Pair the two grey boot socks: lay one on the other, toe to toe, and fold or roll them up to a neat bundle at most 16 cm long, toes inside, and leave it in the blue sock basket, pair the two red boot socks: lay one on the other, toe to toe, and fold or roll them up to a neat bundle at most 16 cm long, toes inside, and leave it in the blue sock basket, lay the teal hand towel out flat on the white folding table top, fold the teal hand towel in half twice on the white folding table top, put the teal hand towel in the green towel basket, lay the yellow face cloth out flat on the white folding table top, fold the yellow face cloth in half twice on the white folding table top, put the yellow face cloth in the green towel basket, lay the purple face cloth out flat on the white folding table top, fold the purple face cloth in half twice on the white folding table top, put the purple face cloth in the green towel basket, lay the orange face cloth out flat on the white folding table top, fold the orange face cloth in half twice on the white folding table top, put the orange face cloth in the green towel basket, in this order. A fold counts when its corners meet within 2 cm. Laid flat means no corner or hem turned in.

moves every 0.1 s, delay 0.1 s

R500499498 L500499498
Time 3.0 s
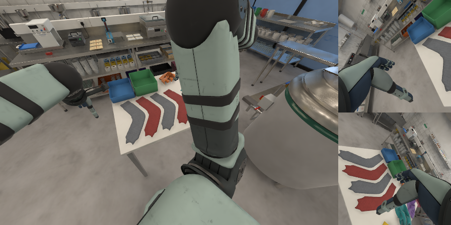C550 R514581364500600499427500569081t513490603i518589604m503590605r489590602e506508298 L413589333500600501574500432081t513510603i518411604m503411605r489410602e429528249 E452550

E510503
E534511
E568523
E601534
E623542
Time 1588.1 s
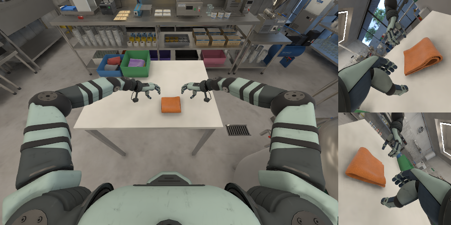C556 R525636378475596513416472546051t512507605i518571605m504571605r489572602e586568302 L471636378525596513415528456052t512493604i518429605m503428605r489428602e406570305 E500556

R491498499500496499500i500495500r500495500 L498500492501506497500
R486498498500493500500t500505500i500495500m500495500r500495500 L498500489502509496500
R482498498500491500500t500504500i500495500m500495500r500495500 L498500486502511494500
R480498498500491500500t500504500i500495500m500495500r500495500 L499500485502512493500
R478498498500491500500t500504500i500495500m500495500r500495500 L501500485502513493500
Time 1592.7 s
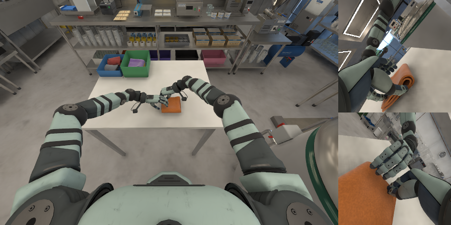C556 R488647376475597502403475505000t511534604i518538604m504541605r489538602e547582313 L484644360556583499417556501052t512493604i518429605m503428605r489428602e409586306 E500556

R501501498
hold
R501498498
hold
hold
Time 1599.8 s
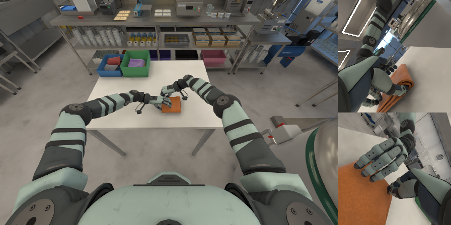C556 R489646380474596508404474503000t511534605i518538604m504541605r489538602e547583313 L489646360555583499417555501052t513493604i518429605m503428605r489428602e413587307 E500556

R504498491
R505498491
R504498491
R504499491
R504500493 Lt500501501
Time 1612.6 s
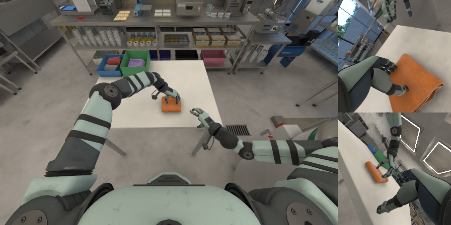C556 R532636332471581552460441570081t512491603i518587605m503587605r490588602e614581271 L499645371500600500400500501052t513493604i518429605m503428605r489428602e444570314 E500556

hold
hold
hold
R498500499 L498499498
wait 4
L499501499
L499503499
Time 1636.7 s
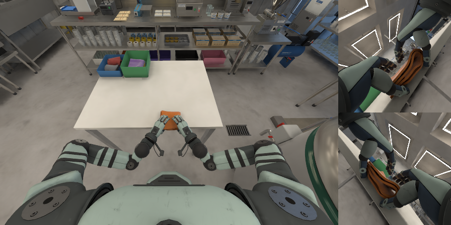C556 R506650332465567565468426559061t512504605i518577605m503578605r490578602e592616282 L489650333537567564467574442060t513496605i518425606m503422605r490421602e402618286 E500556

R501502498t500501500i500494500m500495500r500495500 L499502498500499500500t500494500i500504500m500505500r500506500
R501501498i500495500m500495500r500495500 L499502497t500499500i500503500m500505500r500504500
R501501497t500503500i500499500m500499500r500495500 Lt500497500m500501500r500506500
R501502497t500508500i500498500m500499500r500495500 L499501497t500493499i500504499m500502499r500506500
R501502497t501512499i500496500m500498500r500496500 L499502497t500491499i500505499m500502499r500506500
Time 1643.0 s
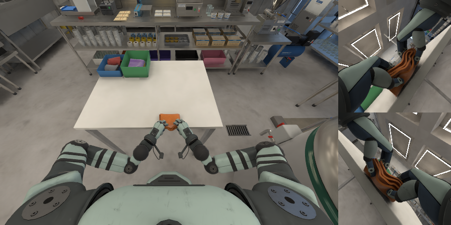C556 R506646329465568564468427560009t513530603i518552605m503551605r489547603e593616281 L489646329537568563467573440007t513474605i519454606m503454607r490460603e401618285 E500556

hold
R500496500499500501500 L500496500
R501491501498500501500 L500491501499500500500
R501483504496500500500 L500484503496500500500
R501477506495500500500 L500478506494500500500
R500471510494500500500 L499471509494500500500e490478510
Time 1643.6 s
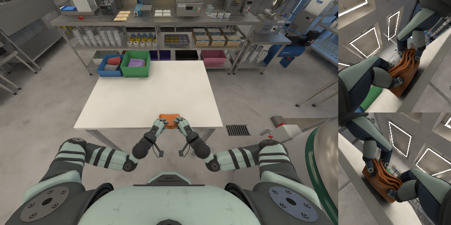C556 R506642330465571561468429563009t513530603i518552605m503551605r489547603e594613282 L489642330537571561467571438007t513474605i519454606m503454607r490461603e400616286 E500556

R500470512493499500500 L499469512494500500500e489472511
R499468515492499500500 L499468515493500500500e487461514
R498469518492500500500 L500469517493501500500e486451514
R498471520493500500500 L500472519493501501500e485446510
R498472521493499500500 L498473521493500501500e489441509
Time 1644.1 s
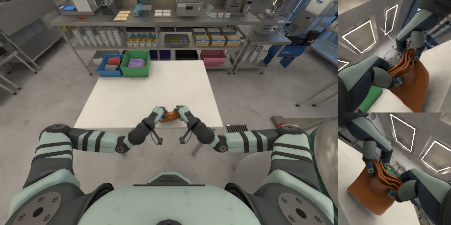C556 R506626338464578552468438572009t513530603i518551605m503551605r489547603e600595288 L489626338537577552467563430007t513474605i519454606m503454607r490461603e395598293 E500556

R499475522495500500500 L496476522494499501500e496443509
R499477523496500500500 L496477523
R497479524 L497479524498500500500
R497479526 L497480526498500500500
R497480526 L497481527
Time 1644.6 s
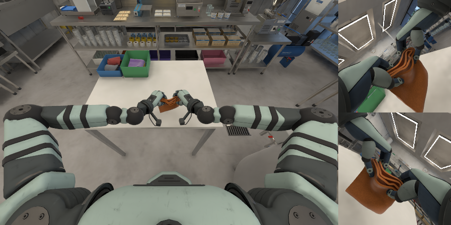C556 R505613351464581547469442575009t513530603i518551605m503551605r489547602e600575292 L488613351536580547467558426007t513474605i519454606m503455606r490461603e392574296 E500556

R496480527499500500500 L497481528
R496481529e487490511 L497481529
R495482530 L496482529499500500500
R495484529 L495484529
R494484529 L495484529e507497505
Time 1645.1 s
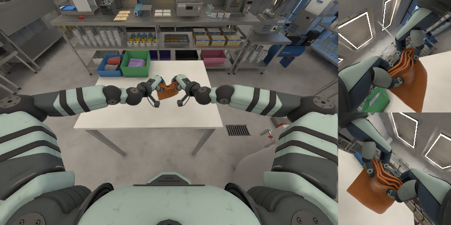C556 R503604367464581546469443576009t513530603i518551605m503551605r489547602e594568297 L486604367536581546467557425007t513474605i519454606m503455606r490461603e395566298 E500556

R494484529500500499500 L494485529
R493485528 L494486529
R493485529 L493485530
R493486529 L493486529
R493487530 L493487530
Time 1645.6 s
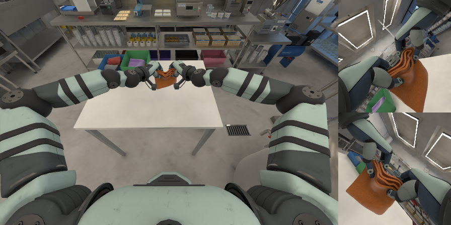C556 R500596383464582545468444576009t513530603i518551605m503551605r489547602e586563302 L483597383536581545467557425007t513474605i519454606m503455606r490461603e399563300 E500556

R492488530e476502512 L493488530
R491488530 L492488530
R491489530 L492489530
R491488530 L491490531
R491489530 L491490530
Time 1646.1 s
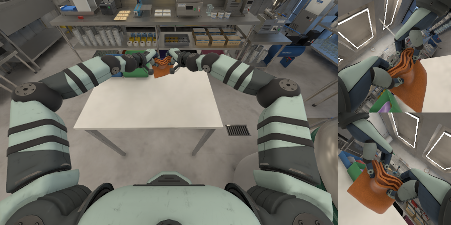C556 R496591399464582545468444576009t513530603i518551605m503551605r489547602e573562308 L479591399536581545467557425007t513474605i519454606m503455606r490461603e406560304 E500556

R491491528 L492491528
R492493524501500500500 L493493524
R495495516 L495495516
R497496508 L497497509
R499497502 L498498503
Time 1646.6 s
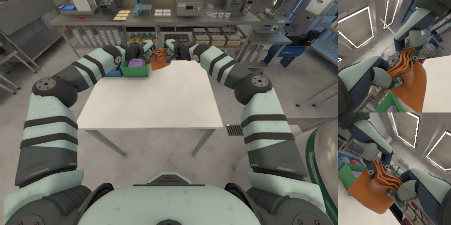C556 R492588412464582545468444576009t513530603i518551605m503551605r489547602e557561311 L475588412536581545467557425007t513474605i519454606m503455606r490461603e416560308 E500556

hold
hold
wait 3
R502499498 L501499498
hold
R502499498
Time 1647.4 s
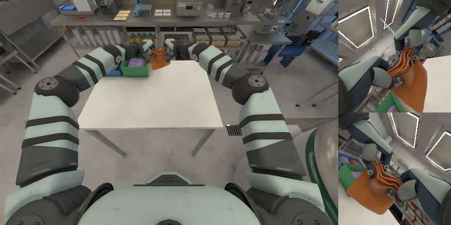C556 R492587413464581545468444576009t513530603i518551605m503551605r489547602e555561312 L474588413536581546467557425007t513474605i519454606m503455606r490461603e417560309 E500556

L501499498
hold
hold
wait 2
B504503500
B511508500
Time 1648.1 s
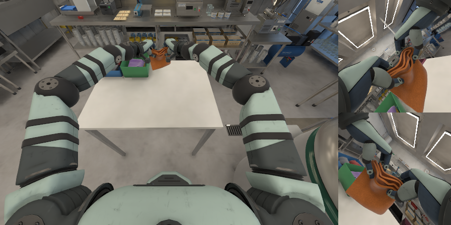C556 R492587413464581545468443576009t513530603i518551605m503551605r489547602e555561312 L475588413536581546467557425007t513474605i519454606m503455606r490461603e417560309 E500556

B518515500
B526521500
B532526500
B538531499
B542534499
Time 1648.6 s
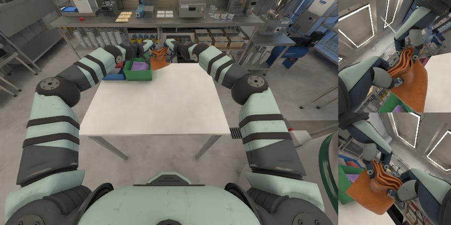C556 R492588413464581545468444576009t513530603i518551605m503551605r489547602e556562310 L475588413536581546467557425007t513474605i519454606m503455606r490461603e419561307 E500556

B546537499
B549539500
B549540500
B550540500
B548538499
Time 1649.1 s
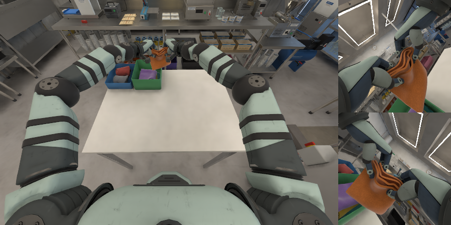C556 R492588413464582545468444576009t513530603i518551605m503551605r489547602e557561309 L475588413536581546467557425007t513474605i519454606m503455606r490461603e420560306 E500556

B546537499
B542534500
B537530500
B531525500
B524519500
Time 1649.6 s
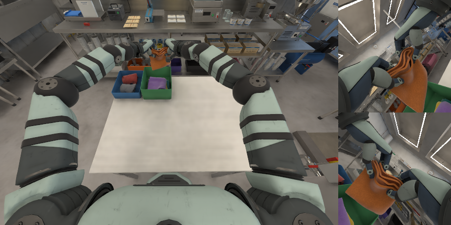C556 R492588412464582545468444576009t513530603i518551605m503551605r489547602e557561309 L475588412537581546467557425007t513474605i519454606m503455606r490461603e419560306 E500556

B518514500
B510508500
hold
hold
hold
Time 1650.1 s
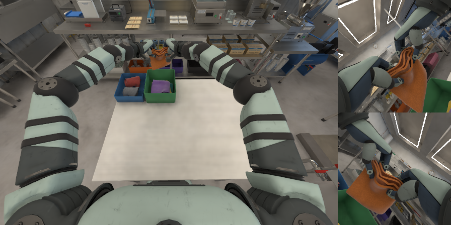C556 R493587412464581545468444576009t513530603i518551605m503551605r489547602e556561311 L475588412536581546467557425007t513474605i519454606m503455606r490461603e418560308 E500556

hold
hold
hold
hold
hold
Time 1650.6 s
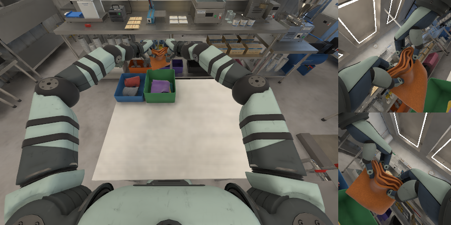C556 R492588413464582545468444576009t513530603i518551605m503551605r489547602e555561311 L475588413536581546467557425007t513474605i519454606m503455606r490461603e418560308 E500556

hold
hold
hold
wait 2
R500501498500501500500 L500501498500501500500
R499504498501502500500 L500504499501502500500
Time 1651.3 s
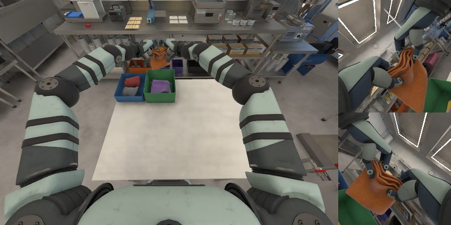C556 R492587413464581546469443576009t513530603i518551605m503551605r489547602e555561312 L475588413536581546467557425007t513474605i519454606m503455606r490461603e417560309 E500556

R498509497502503500500 L498509501501503500500
R498514498502505500500 L498513503502505500500
R497518498502506500500 L497516504503506500500
R496520498503507500500 L497519503503507499500
R496520498503507499500 L497520503503507499500
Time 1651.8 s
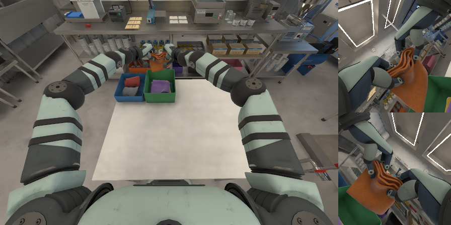C556 R491594413468580551474441577009t513530603i518551605m503551605r489547602e555564312 L473594415540580545461559430007t513474605i519454606m503455606r490461603e418565310 E500556

R496520499503506499500 L498520503503506500500
R497520499503505500500 L498520503503505500500
R498519499503505500500 L498520502503504499500
R498518499503504500500 L499518501502503499500
R499515500503503500500 L499515500502503499500
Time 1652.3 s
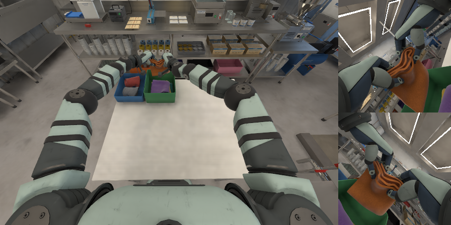C556 R489605413475578558482437576009t512530603i518551605m503551605r489547602e552570313 L472605417545577545455563437007t513474605i519454606m503455606r490461603e423574312 E500556

R500510499502502500500 L500510499
R500506499 L500506498501501500500
hold
R500500498 L500500497
hold
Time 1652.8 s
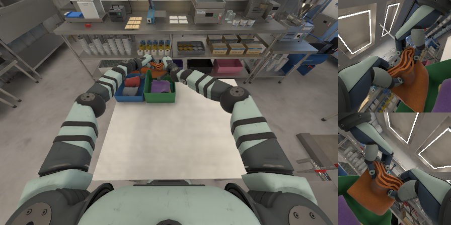C556 R489610414476576560483436575009t512530603i518551605m503551605r489547602e550574313 L472610418547576544453564439007t513474605i519454606m503455606r490461603e428580312 E500556

hold
hold
hold
L501498496
L501498495
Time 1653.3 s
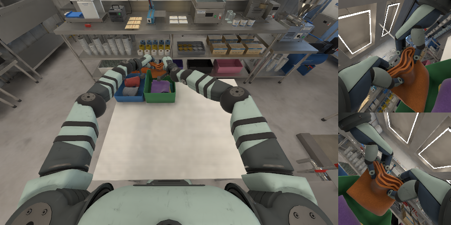C556 R489610414476576560483436575009t512530603i518551605m503551605r489547602e550574313 L472610418547576544453564439007t513474605i519454606m503455606r490461603e428580312 E500556

hold
hold
L501498497
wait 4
R501501498 L500500497
R501502498 L501502497501500500500
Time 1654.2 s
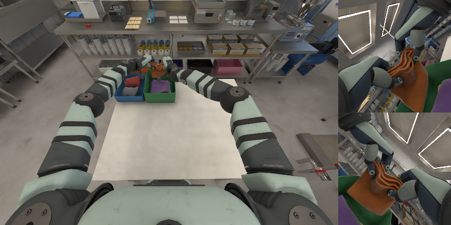C556 R489610414476576560483436575009t512530603i518551605m503551605r489547602e551574313 L472610418547576544453564439007t513474605i519454606m503455606r490461603e427579312 E500556

R501505498 L502505496
R502507497 L502507496
R502508494 L501507494
R502506492499500500500 L502505491499499500500
R502505490498499500500e507505499 L501503488498499501500
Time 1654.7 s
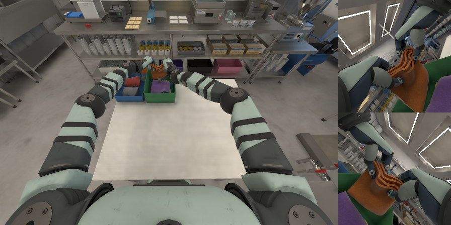C556 R489613413476576560483436575009t512530603i518551605m503551605r489547602e551575313 L472613417547576545453564439007t513474605i519454606m503455606r490461603e426581312 E500556

R502503488497498500500 L501502486497499501500
R502504488497498501500 L501503485497498501500
R501502489497497501500 L501503486497497500500
R501503489497497501500 L500503487497497500500
R501503490497497500500 L500503487497497501500
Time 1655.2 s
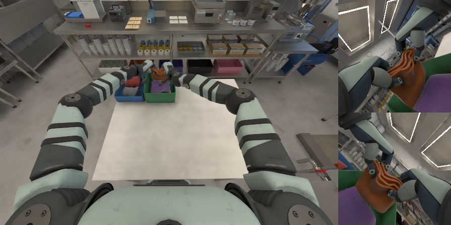C556 R489616408474579556481439577009t512530603i518551605m503551605r489547602e556576313 L472615411544579543455561435007t513474605i519454606m503455606r490461603e417578310 E500556

R502504490497497500500 L501503487497497501500
R501504490497497500500 L501504487497497500500e492502497
R501505490497497501500 L500505488497498500500e493505497
R501506491497498501500 L500506489497498501500e495501497
R501506492497498500500 L501505490498498501500e496500497
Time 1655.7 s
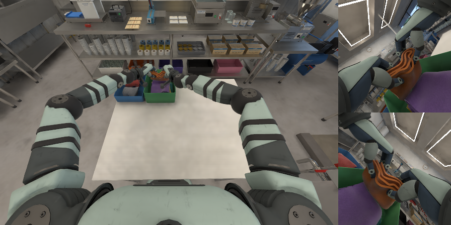C556 R490618403470581550477443579009t512530603i518551605m503551605r489547602e560575312 L472618405542581541458557429007t513474605i519454606m503455606r490461603e410576307 E500556

R501505493498498500500 L501505491498498500500
R501503494 L501504493
R501503496499499500500 L501502496499499500500
hold
hold
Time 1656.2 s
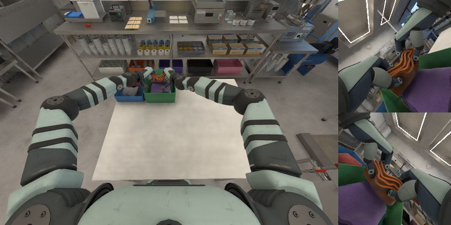C556 R490621400469583546475446580009t512530603i518551605m503551605r490547602e562576312 L472620402540583539460554426007t513474605i519454606m503455606r490461603e408576306 E500556

R500499498
hold
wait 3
L500499500
hold
hold
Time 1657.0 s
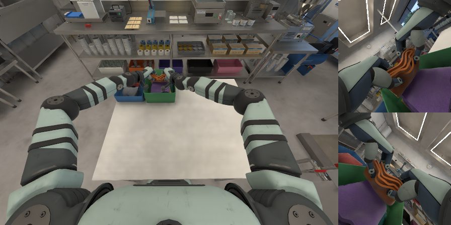C556 R490621400469583546475446581009t512530603i518551605m503551605r490547602e562576312 L472620402540583539460554426007t513474605i519454606m503455606r490461603e408576306 E500556

hold
L501499498
R501500497 L501500497500499500500
R501502496499499500500 L501502495499499500500
R501504495498498500500 L501504493499499500500
R502505494498498501500 L501505492498498500500
R502505494498498501500 L501505492498497501500
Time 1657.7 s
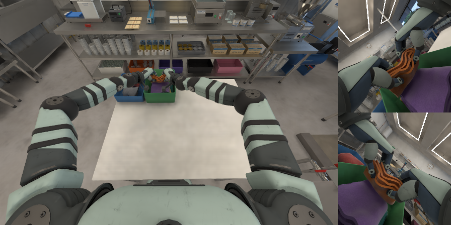C556 R490622399468584544474447581009t512530603i518551605m503551605r490547602e563576312 L472622401540583539461553425007t513474605i519454606m503455606r490461603e407576306 E500556

R502505494498498500500 L502505492498498501500
R502506494498498500500t501509497 L502506492498498500500
R502507494498498500500 L501507493497498500500
R501506494497498500500 L501507493497498500500
R501506495497498500500 L501507493497498500500
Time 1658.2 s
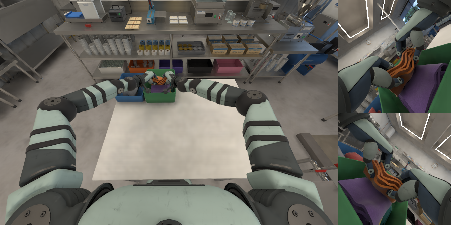C556 R490625397466585540471450582009t512530603i518551605m503551605r490547602e565577311 L473625397538585537464550421007t513474605i519454606m503455606r490461603e406576305 E500556

R501507495497498500500 L501508493496498500500
R501507495497498500500 L501507494496498500500
R501505496497498500500 L501505495497499500500
R501504497498499500500 L501503496
L501502497499499500500
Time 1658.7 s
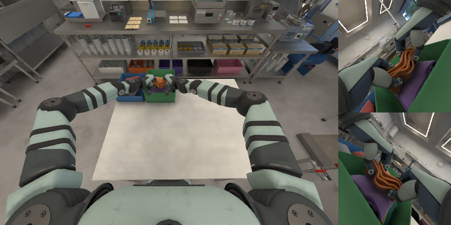C556 R490629394464587534469455583009t512529604i518551605m503551605r490547602e565577311 L473629395537587533467545417007t513474605i519454606m503455606r490461602e406577305 E500556

R500501498499500500500 L500501498
hold
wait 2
Rt501507498i500497499m500500499r500501500 Lt501486496i498507498m500504498r500499500
R501498498t500497500i500505500m500507500r500509501 L500499498499500501500t500497498i499496500m500493500r499490501
R501498497499500500500t500486501i500514501m500514501r500516500 Lt500510499i499482500m500486500r499478501
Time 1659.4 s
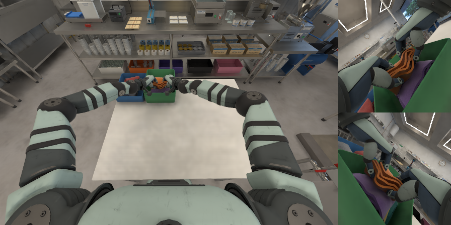C556 R490630394464588533468456584009t512529604i518551605m503551604r489547602e565578311 L473630394536587532467544417007t513474605i519454606m503455606r490461603e406577305 E500556

Rt500482501i500516501m500515501r500518500 L501498497499501500500t500514499i499480499m501482500r499472501
R501498498499500500500t500484500i500513500r500513499 Lt500515499i499481498m501485499r501479499
R501498498499500500500t500491500i500506500 L500497498499500500500t500509500i500491499m500488499r501490498
R501497498t500497500 Lt500503500m500494500
R501498497499500500500r500501500 L500498498499500500500m500497500
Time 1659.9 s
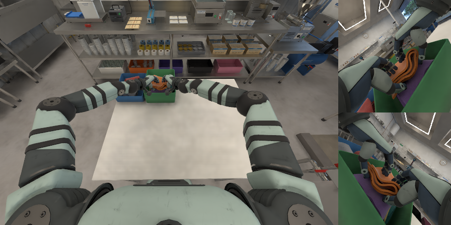C556 R491630393464588531468457585043t512511604i518568605m503567605r489567602e566577311 L473630393536588530466543416043t512489604i517432605m504435605r489433603e406576305 E500556

R501498497 L499499497i500501500
R501498498499500500500i500499500 L499498498499500500500
R501498498499500500500 L500498498498500500500
R501498497498500500500 L500498497498500500500
R501498497 L500498497498500500500
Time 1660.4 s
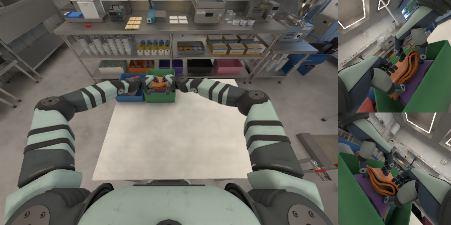C556 R491629393464589529468459585044t512511605i518568606m503568605r489568602e566576311 L473629393536589528466541415045t512489605i518432605m503432605r490432602e405575305 E500556

R501498497498500501500 L500498497498500500500
R501499497498500500500 L500497498498500500500
R502498497498500500500 L500498497
R501498497498500500500 L499498497498500501500
R501498497498500500500 L499498497
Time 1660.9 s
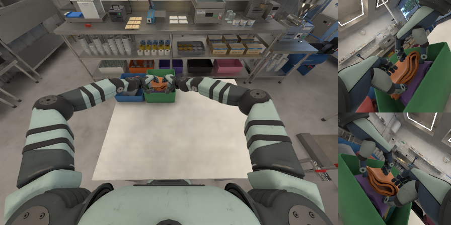C556 R491629392464590526468462587044t512511605i518567606m503568605r489568602e566575311 L472629392536590525466538414045t512489605i518432605m503432605r490432602e405574305 E500556

R501497497498500500500 L500497498498500500500
L500498497
R501498498499500500500 L500498498499500500500
hold
hold
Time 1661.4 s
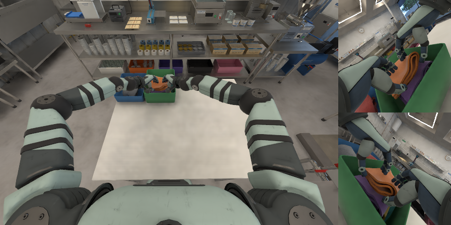C556 R491628391464590523469465588044t512511605i518567606m503568605r489568602e566574311 L472628391536591522466535413045t512489605i518432605m503432605r490432602e405573305 E500556

hold
R501499498499500500500 L500498498499500500500
R501498497498499500500 L500497497498500500500
R501496496498499500500 L500497496498500500500
R501497496498500500500 L500497496498500500500
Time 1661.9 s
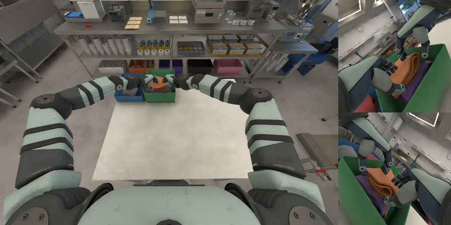C556 R491628390464591521468467589044t512511605i518567606m503568605r489568602e566574311 L472628391536591520466533412045t512489605i518432605m503432605r490432602e405572305 E500556

R501497496498500500500 L500497496498500500500
R501497497498500500500 L500496496498500500500
R501495498498500500500e498502501 L500495497498500500500
R501493498497500500500 L500493498497500500500
R502492498 L500492498
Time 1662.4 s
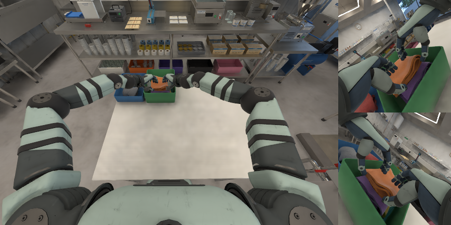C556 R492626389464592518468470590044t512511605i518567606m503568605r489568602e567573311 L472626389536592517466530411045t512489605i518432605m503432605r490432602e405571304 E500556

R501492498498500500500 L500492498498500500500
R501492497497500500500 L499492497498499500500
R501491498497500500500 L499491498497500500500
R503491499497500500500 L498490499497500500500
R503489500497500500500 L498489501497500500500
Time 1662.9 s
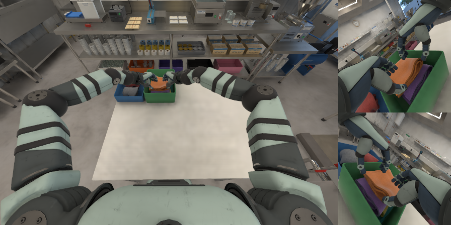C556 R492622389464592513468475591044t512511605i518567606m503568605r489568602e567570311 L471622389536592512467525409045t512489605i518432605m503432605r490432602e405568304 E500556

R504488501497500500500 L497488501497500500500
R504488501497500500500 L497488501496500500500
R504488501497500500500 L497488501496500500500e507498504
R504488502497500500500 L498488501497500500500
R504488501496500500500 L497489501497500501500
